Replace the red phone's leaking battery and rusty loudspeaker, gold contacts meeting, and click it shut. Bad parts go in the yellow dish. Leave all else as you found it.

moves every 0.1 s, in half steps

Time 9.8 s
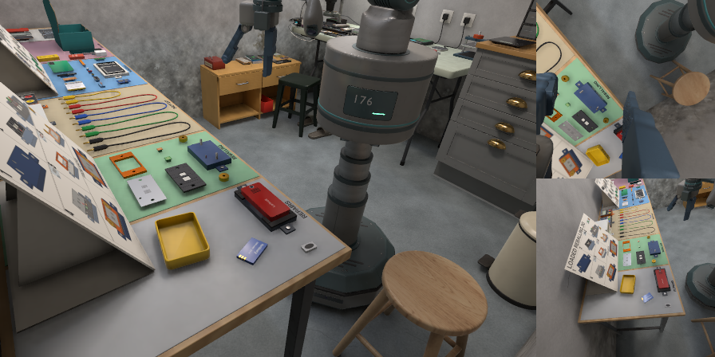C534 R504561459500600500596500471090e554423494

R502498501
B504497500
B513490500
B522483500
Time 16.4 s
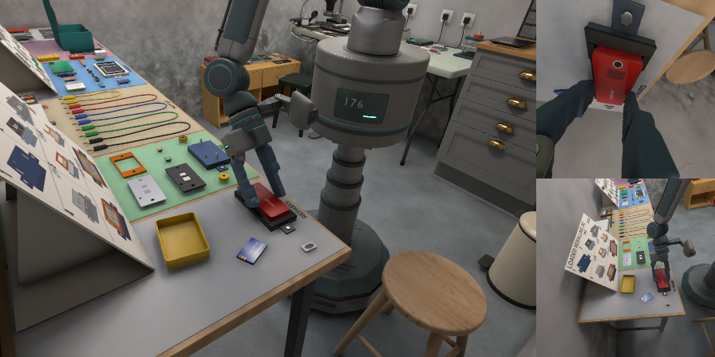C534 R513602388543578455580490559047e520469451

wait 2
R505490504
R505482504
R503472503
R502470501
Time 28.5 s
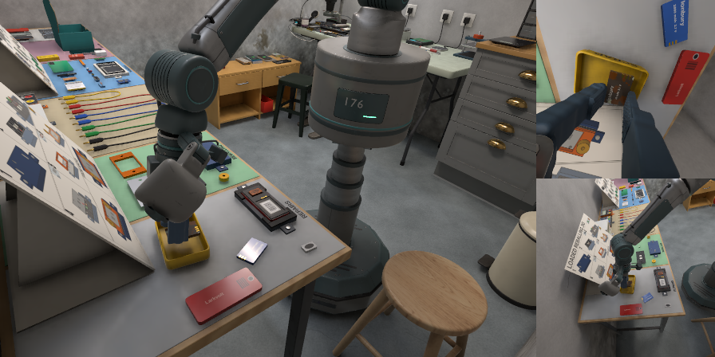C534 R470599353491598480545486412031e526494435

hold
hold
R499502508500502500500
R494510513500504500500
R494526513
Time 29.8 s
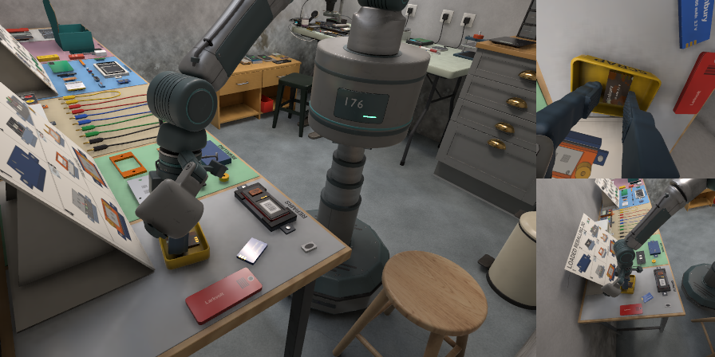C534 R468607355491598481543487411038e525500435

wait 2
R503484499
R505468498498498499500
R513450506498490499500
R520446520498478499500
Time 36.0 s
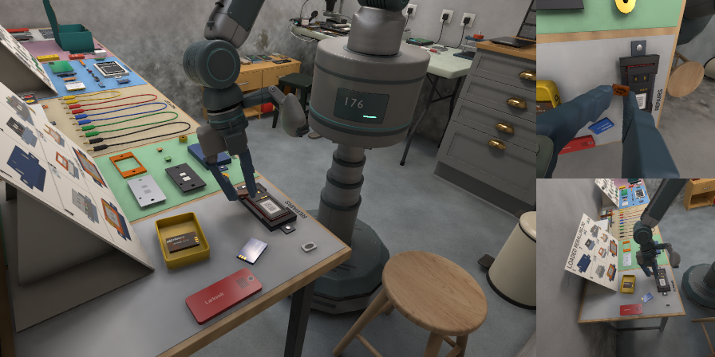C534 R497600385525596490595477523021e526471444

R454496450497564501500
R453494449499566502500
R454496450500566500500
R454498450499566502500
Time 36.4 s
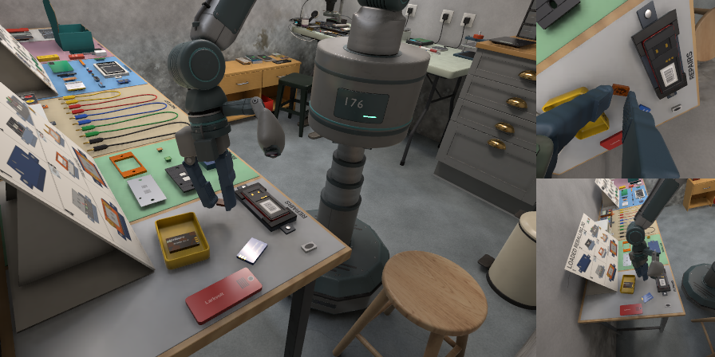C534 R487600375518596480595477478021e524476444

R454496451497566501500
R454496451499566502500
R452496451499566502500
R454496451499566502500
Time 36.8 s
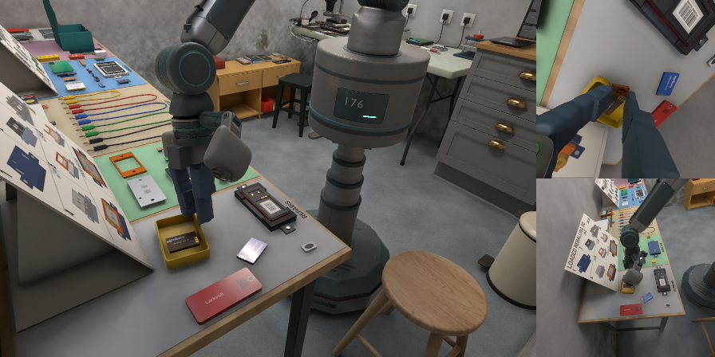C534 R477599364507596474575478438021e523481442

R455496454497564501500
R460496461499556502500
R468496469499546502500
R479496478499532502500
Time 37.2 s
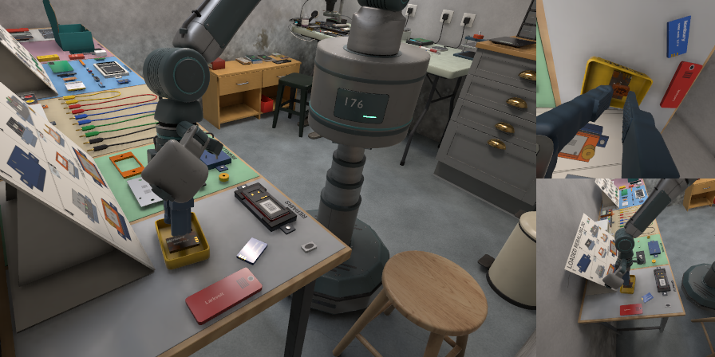C534 R469599357497596473548477415021e523488439

R489496486499520502500
R495498496499510502500
hold
hold
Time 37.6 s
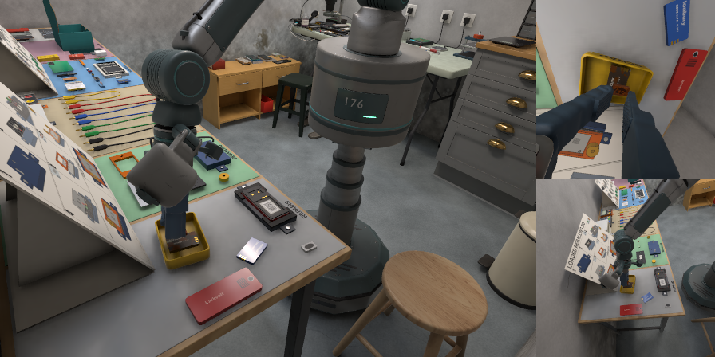C534 R468599355495596473542477412021e524490438

hold
R504496502
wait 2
R502510501
R502524501
R504532502
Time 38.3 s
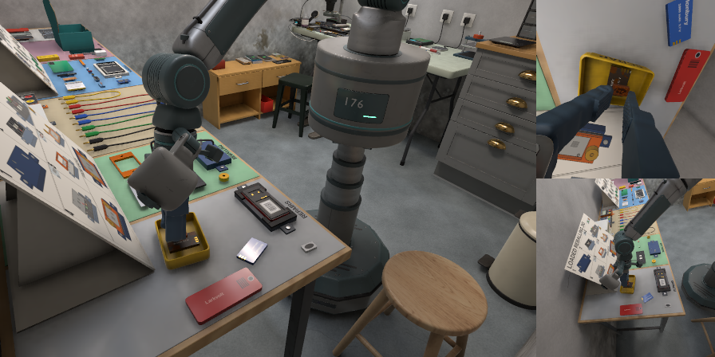C534 R468602355495596473543477412021e523492438

R504526502
R503512503
R501502503500500500510
R501498503500500500509
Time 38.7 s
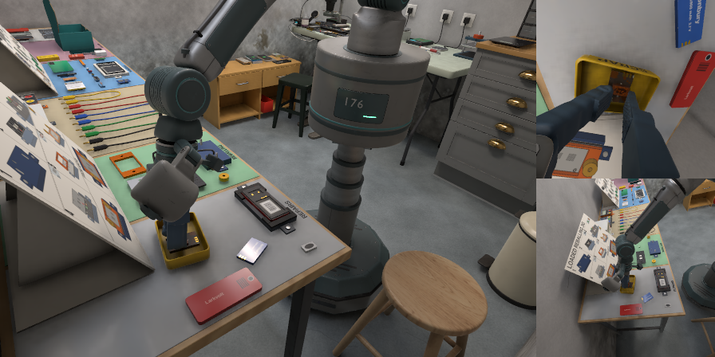C534 R468605355495596473543477412021e523495437

R504498502
hold
hold
hold
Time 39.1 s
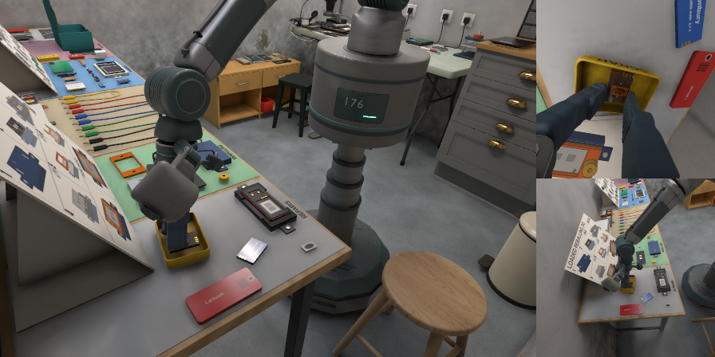C534 R468606355495596473543477412030e523495437

R503482499
R507468499500498500500
R520454500495488502500
R537456505492476503500
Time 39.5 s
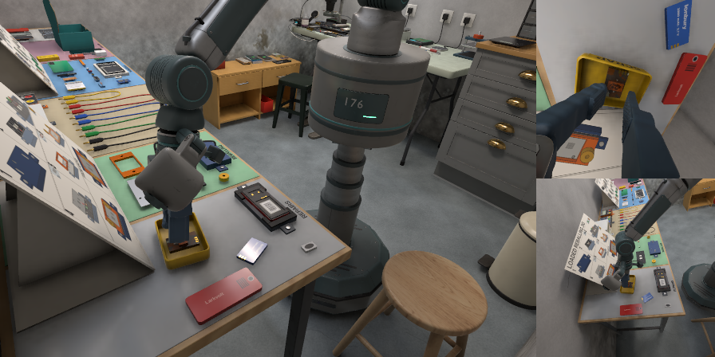C534 R470600355496595471547476415030e524491438

R551468507487464505500
R563486510485456504500
R576498511482448505500
R584498513480442506500
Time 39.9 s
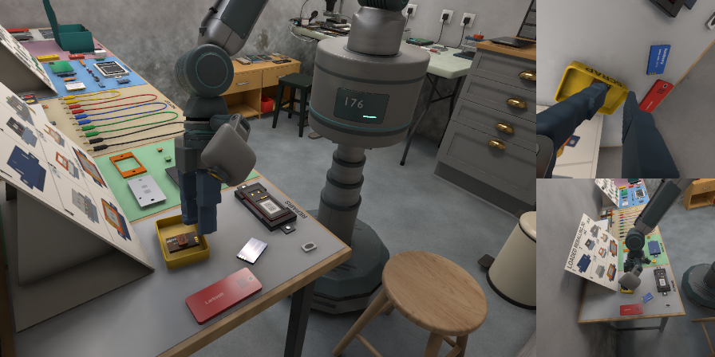C534 R481597356502592462569471433030e527479440

R590498513479438508500
R590498513477436507500
R590498513478436506500
R592498514478436506500
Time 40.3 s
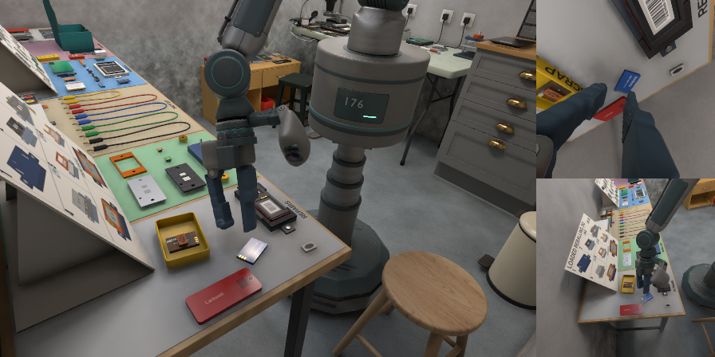C534 R501598359517585451592469478030e529472442

R592496514480436506500
R594498515480436506500
R589498515480438506500
R585500515480442506500
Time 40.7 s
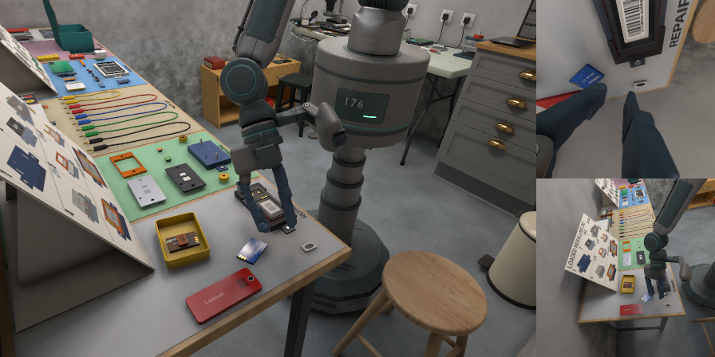C534 R519598361534580450594474524030e531471441

R571500513482450505500
R558504512486460503500
R540510509490472502500
R525514507495484502500
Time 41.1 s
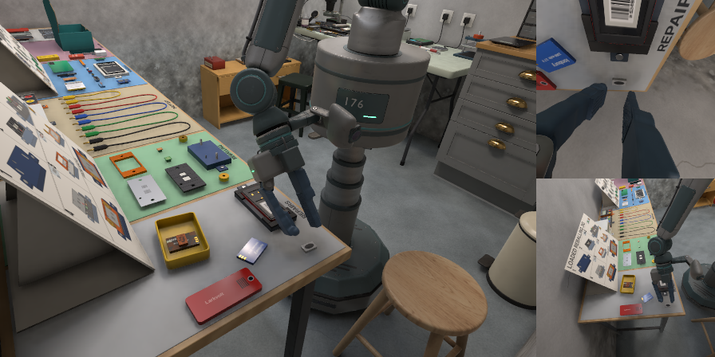C534 R529600363544576453585480548030e532472439

R514510504497492501500
R506502502
hold
hold
hold
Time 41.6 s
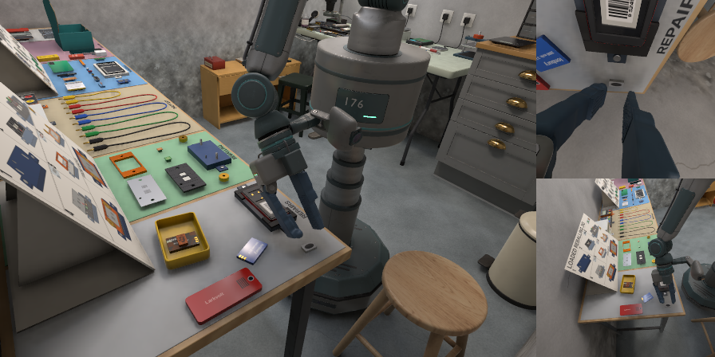C534 R530601363545576454584480550030e532474439

R507504494500498500500
R513512486500494500500
R516524479500492500500
R515530476500494500497
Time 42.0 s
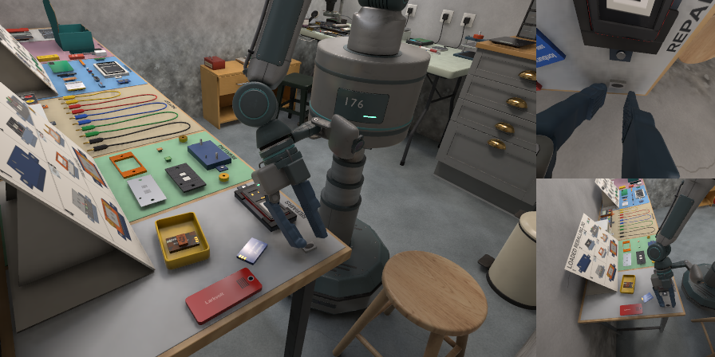C534 R531604360547576456582480554030e532477436

R509526484
R503514493
hold
hold
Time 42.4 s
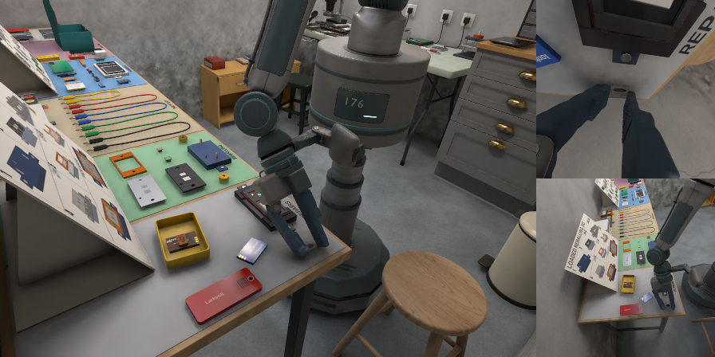C534 R532607358547576456582481554026e533481435

hold
hold
R503504499501500498495
hold
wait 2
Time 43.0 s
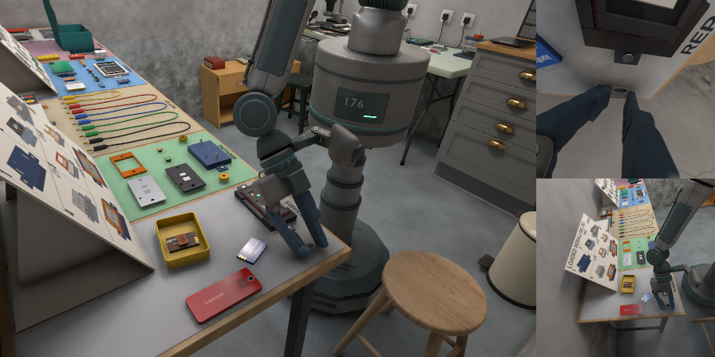C534 R532607358547576456582480554024e532482435

R504504502500500500500
hold
R504504502500500500496
hold
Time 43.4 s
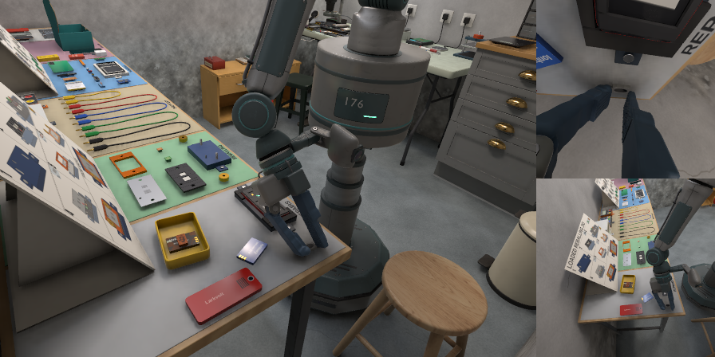C534 R531607358548576456582480554023e532482435

hold
R504488502
R502472505
R488452523497500501500
R471446546496498500500
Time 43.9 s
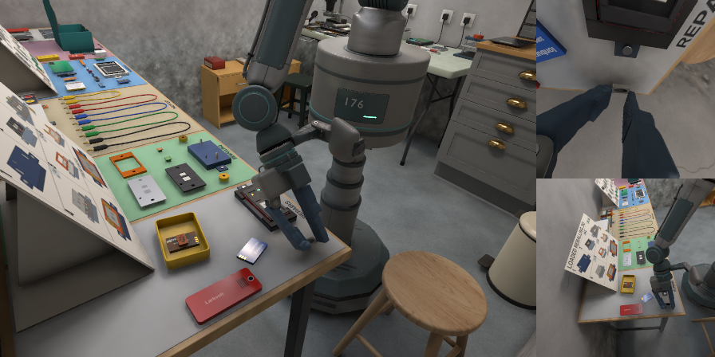C534 R531603359548576456582480554023e532478436

R450460570494496499500
R440482583494496499500
R437498590492496499500
R437498590492496499500
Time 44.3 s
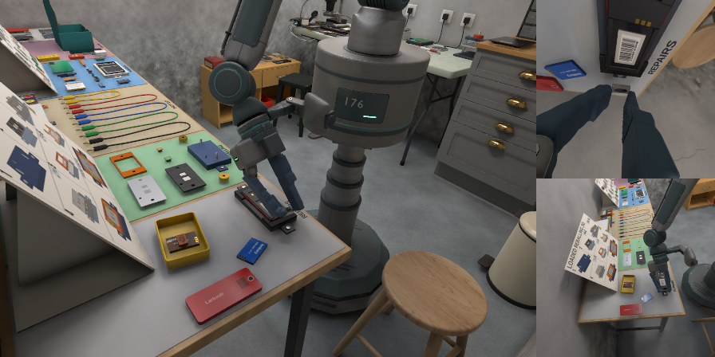C534 R519598375549574453580483557023e524472446

R437496588494494499500
R443496582494496499500
R458502562496496500500
R473506541
